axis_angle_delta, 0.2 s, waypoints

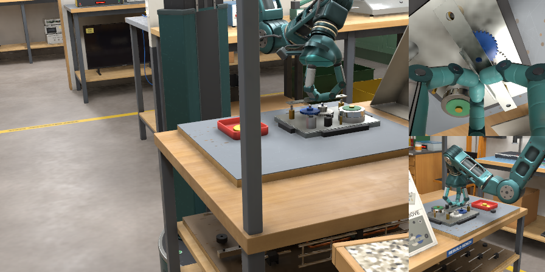R 444 -207 71, 0 0 -100, 4 100 0, 1, tips 0 -7 136, 11 6 136, -6 4 136. Base. Camera 1034 -1368 411, -61 73 -31, 78 63 -5

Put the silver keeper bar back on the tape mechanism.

position: 0.0 0.0 -0.1; gripper: 0.0; thumb: 0.0 1.0 -0.9; index: -1.6 -0.9 -1.4; middle: 1.5 -0.9 -1.4
base: 0.0 0.0 0.0
